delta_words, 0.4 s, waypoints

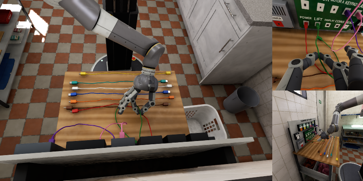R 97 686 264, -11 68 -72, -99 -12 3, 0, tips 0 -8 176, 30 95 176, 0 9 179, -30 95 176. Camera 1565, 10 88 47, 99 -11 0

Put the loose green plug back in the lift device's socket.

R left 2 near 3 cw 2 tipright 1t500512494i500500500m500481491r500500500
